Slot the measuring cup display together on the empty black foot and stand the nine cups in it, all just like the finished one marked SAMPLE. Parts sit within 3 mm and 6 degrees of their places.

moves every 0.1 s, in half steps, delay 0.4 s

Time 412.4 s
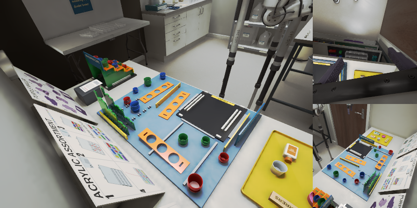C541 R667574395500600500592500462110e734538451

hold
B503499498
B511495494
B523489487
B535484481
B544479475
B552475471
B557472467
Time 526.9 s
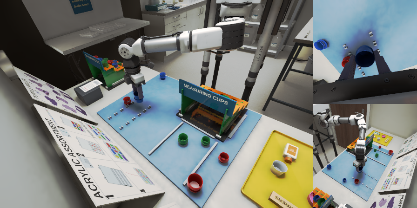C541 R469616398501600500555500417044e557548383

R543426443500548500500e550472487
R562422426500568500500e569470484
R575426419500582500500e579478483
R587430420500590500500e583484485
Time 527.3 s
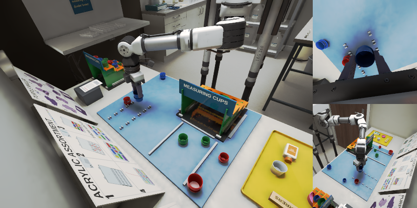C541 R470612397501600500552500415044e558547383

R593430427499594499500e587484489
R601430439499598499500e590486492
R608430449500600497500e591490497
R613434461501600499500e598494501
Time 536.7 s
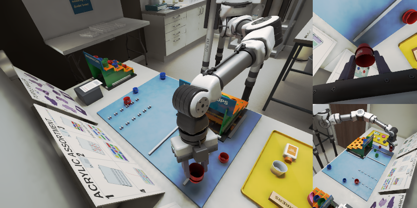C541 R521615301508597476596500529044e582547377

R502464509500508500500
R506438527500520500500
R507420553500534500500e563436513
R514414576500548500500e590442516
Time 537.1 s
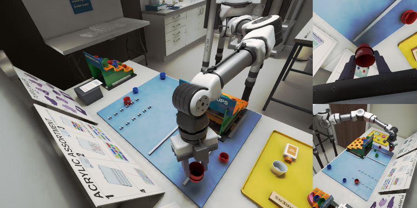C541 R521614301508597476596499529044e582547377

R517416594501560501500e604468514
R518422604503568500500e605486516
R518428610501572499500e598506514
R518432616501574499500e588508518
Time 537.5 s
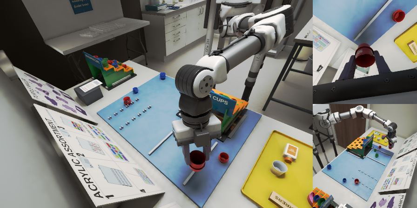C541 R522603307504597475599500516044e589539378

R519436617501576499500e579502523
R522440620501578499500e571496525
R521448623501578499500e564502523
R521462629503580500500e558512520
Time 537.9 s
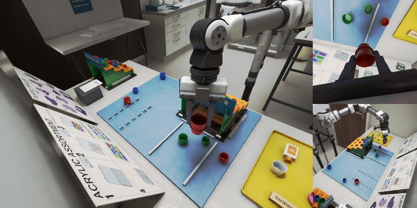C541 R526587327493597475596500470044e611535382

R523482630503582500500e552526516
R522522620501576499500e544546507
R518560602501566499500e535560501
R511584566503544500500e527562497
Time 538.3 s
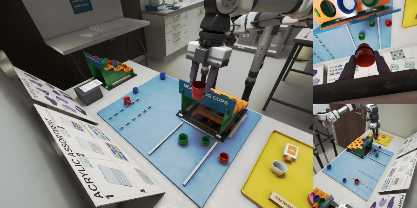C541 R530574352481597482566499425044e626535387

R505588533503522500500e519554497
R501574513
R501550504500502500500
R501526501
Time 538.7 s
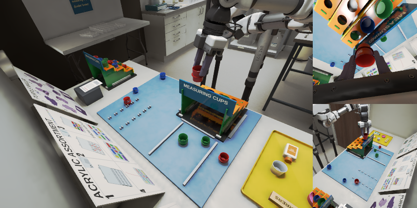C541 R534577376475597494520499402044e635543389

R500508500
hold
hold
R500506500
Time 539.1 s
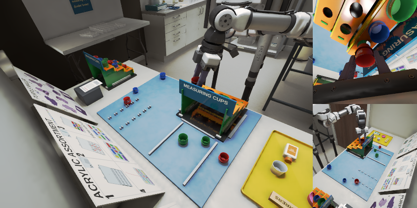C541 R535592380475597498510500400044e638551388

R499512501499500499500
R499518501
R499520501
R500522500
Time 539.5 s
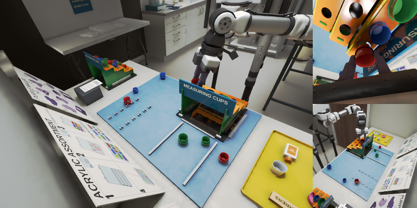C541 R535593380475597498510500400044e638552388

R500522500
R500518500
R499512499e507500502
R501506499
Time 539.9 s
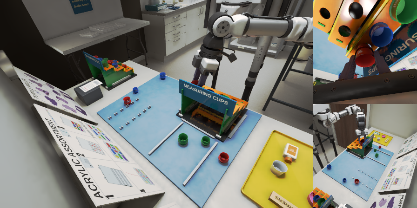C541 R534596381475597497510500400044e638553388

R501502499
hold
hold
hold
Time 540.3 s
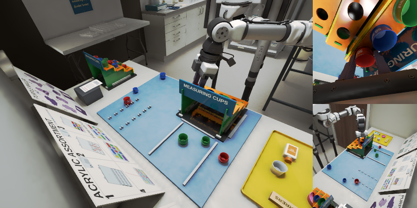C541 R534600381475597497510500400044e638555388

R500500500500500500510
R500500500500500500507
hold
hold
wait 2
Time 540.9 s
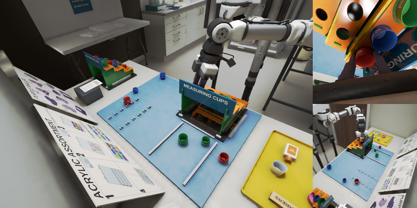C541 R534600380475597497510500400044e638555388

R500490500
R500472500
R497448508
R493424519500498500500
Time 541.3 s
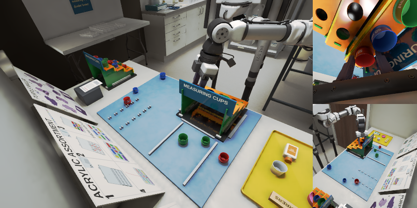C541 R534600380475597497510500400051e638555388

R480424547500496497508e470438497
R466442584500492492500
R454474611501490489500
R451506622502490490500e416444481
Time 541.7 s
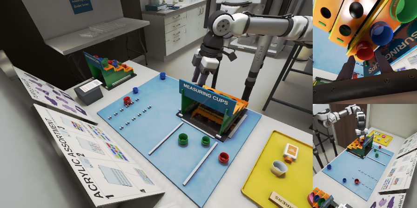C541 R534593381475597497510500401051e638553388

R451530622503490489500e403450482
R452544621503490489500e385484471
R452550621503490492500e370504472
R452556618503490492500e360512478
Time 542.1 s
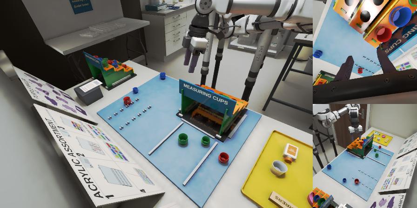C541 R527583399481598496516499401059e628539386

R454558616505490490500e350518489
R452558618505490490500e344518503
R454558616503490492500
R454558616503490492500
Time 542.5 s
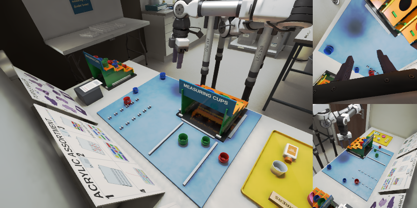C541 R517592424488599496523499403059e605534381

R457562608503490492500
R461570594505490493500
R472570568504494496500e413530538
R485558535e454526520
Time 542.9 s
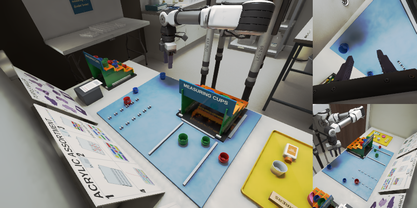C541 R507604448496600497530499405059e573536381

R495538510e483516508
R499518501
hold
R500500500500500500500
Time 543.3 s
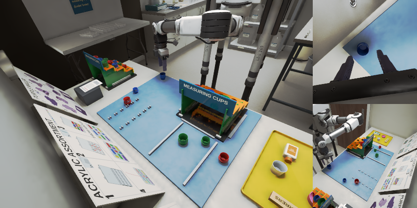C541 R500618465501600499535499406059e547541390

hold
R499506499
R499518499
R499528499
R500534500
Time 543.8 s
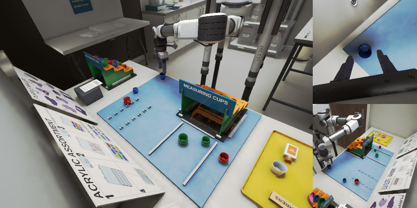C541 R500622466501600500535499406059e545543391

R500532500
R500524500
R500514500
hold
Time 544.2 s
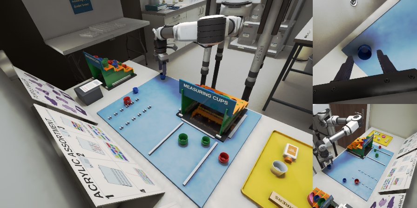C541 R499625466501600500535499406059e544545391

R500502500
R500500500500500500472
hold
hold
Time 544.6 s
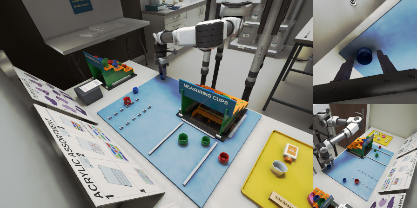C541 R499630466501600500535499406059e543548391

hold
hold
hold
R500498500
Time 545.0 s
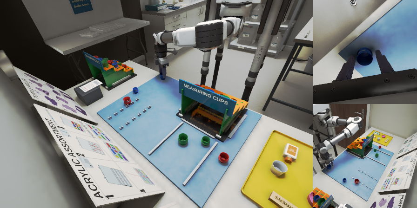C541 R499631466501600500535499406045e543549391

R500486500
R502468496e510476499
R509444486500498500500
R515430478
R514450482
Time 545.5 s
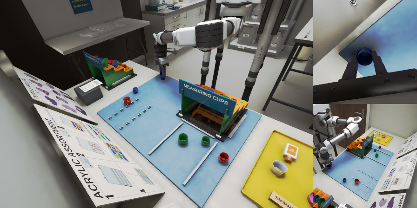C541 R499630466501600500535499406034e543549391

R506480492
hold
hold
R503486495
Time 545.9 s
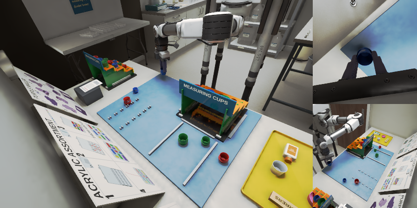C541 R501619463500600500536500407034e548543389

R509468486
R526454463e556474482
R544452439500498500500e591474470
R561460416500496500500e624484462
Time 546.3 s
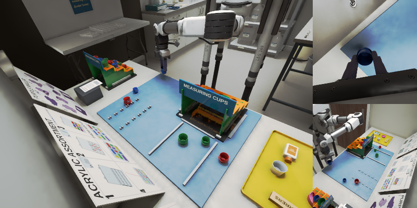C541 R502618462501600500536499407034e550542389

R571470402e641500463
R574478396499496499500e650508470
R574482394e654512483
R574484394499496499500e653516497
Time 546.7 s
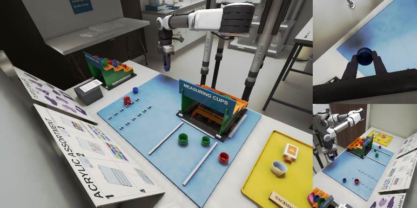C541 R508608453500600500537500407034e561537385

R575482395e651520510
R575482395500496500500e645522524
R575482395e634524533
R574484394499496499500e621520539
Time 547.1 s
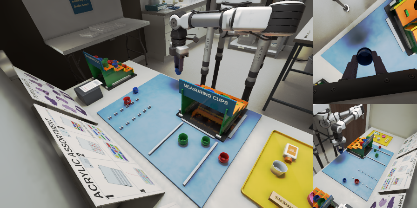C541 R524604432500600500539500408034e592538379

R574484394499496499500e605524543
R574482394499496499500e591522545
R574482394e580520544
R574486391499496499500e567516542
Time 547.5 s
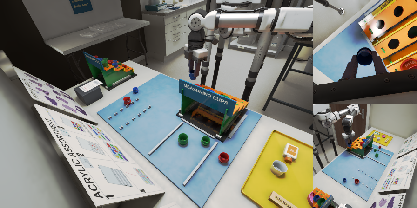C541 R539600410500600500541500409034e623543383

R572492395e555516537
R560510411500496500500e538518528
R545530433e526526517
R523540463
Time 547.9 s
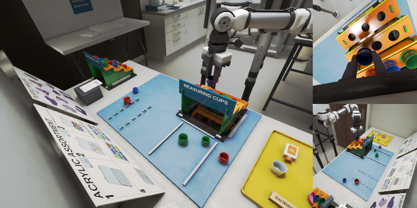C541 R555596389500600500543500410034e643548392

R509538486499500499500
R500524497
hold
hold
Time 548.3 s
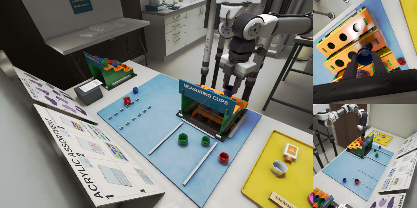C541 R567599373500600501545501411034e652552398

hold
R501506501
R501514501
R501524501
R500528500
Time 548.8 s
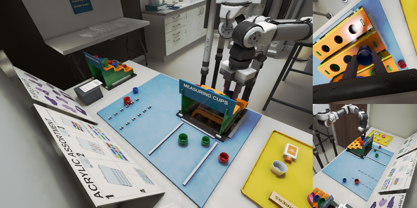C541 R567603372500600500545500411034e652555398

R500524500
R500518500
R500510500
hold
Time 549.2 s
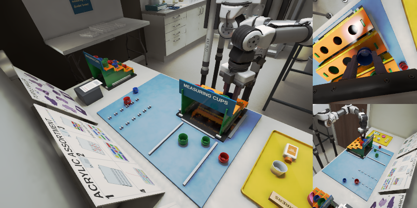C541 R567607372500600500545500411034e653557398

hold
R500502500500500500510
R500502500500500500509
hold
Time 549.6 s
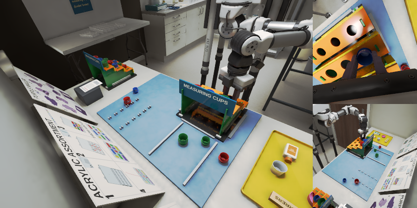C541 R567610372500600500545500411034e653559398

hold
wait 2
R500490500
R500474500e501484501
R496452504e497470500
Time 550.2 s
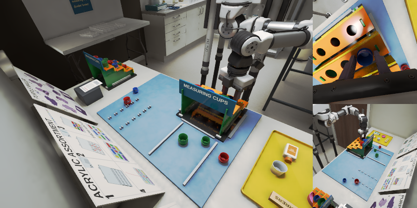C541 R567610372500600500545500411043e653559398

R491432511500502500500e489460497
R470424527500506500515e478456487
R442428549500510500500e456456472
R417446566500514500500e434456460
R402470574500518500500e419464452
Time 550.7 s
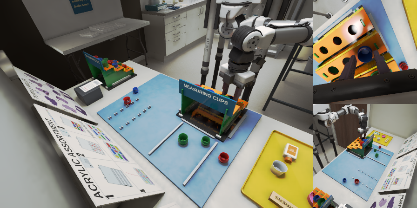C541 R567605372500600500545500411043e652556398

R397490574501520499500e405474448
R391504570503520500500e392480449
R389512565501518501500e384486454
R386518559501518501500e379488461
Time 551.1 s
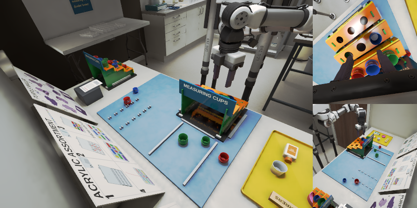C541 R556591381500600500539500408058e644547393

R382524552500520500500
R381528544499520501500
R379530539500520503500
R379530533501518501500e370512496
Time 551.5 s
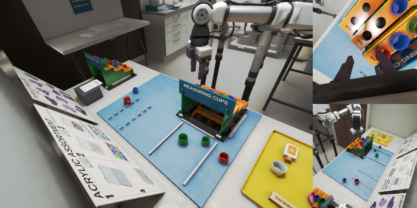C541 R534590395501600500526500403058e622542383

R375530526500518500500e371510506
R374530519499520501500e373516514
R373530511500520503500e381524520
R374532506500518503500e385526528
